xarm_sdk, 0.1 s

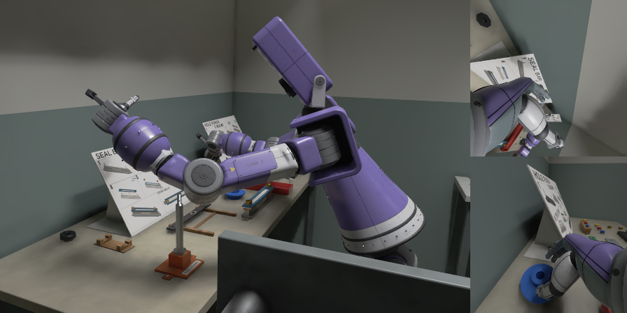R 635 -590 74, 49 -18 -85, -22 -97 8, 59, tips 15 10 124, 24 84 126, 6 84 125, -10 40 66. L 652 119 406, -3 -94 34, -56 30 77, 84, tips 15 3 125, 24 -96 126, 6 -97 126, -10 -40 66. Base. Camera 58 1175 533, 23 -95 -22, -97 -24 2
right.set_servo_cartesian([634.6, -590.5, 74.4, 174.5, -31.4, -9.8])
right.set_gripper_position(527)
right.move_thumb(15.0, 9.6, 124.2)
right.move_index(23.6, 84.0, 125.6)
right.move_middle(6.1, 84.0, 125.2)
right.move_ring(-10.2, 40.3, 66.2)
left.set_servo_cartesian([652.1, 119.4, 405.9, 66.4, -32.7, 11.3])
left.set_gripper_position(746)
left.move_thumb(14.7, 2.9, 124.5)
left.move_index(23.6, -96.1, 126.0)
left.move_middle(6.3, -96.7, 125.7)
left.move_ring(-10.2, -40.3, 65.9)
base.move(0.0, 0.0, 0.0)

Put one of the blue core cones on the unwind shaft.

right.set_servo_cartesian([634.4, -590.0, 74.9, 174.5, -31.4, -9.8])
right.set_gripper_position(525)
right.move_thumb(15.2, 9.3, 124.3)
right.move_index(23.6, 84.2, 125.6)
right.move_middle(6.0, 83.8, 125.4)
right.move_ring(-10.2, 40.2, 65.8)
left.set_servo_cartesian([657.6, 112.6, 409.8, 66.5, -32.0, 11.7])
left.set_gripper_position(743)
left.move_thumb(14.8, 3.1, 124.5)
left.move_index(23.5, -96.2, 126.0)
left.move_middle(6.3, -96.9, 125.7)
left.move_ring(-10.0, -40.4, 65.7)
base.move(-0.2, -0.2, 0.0)
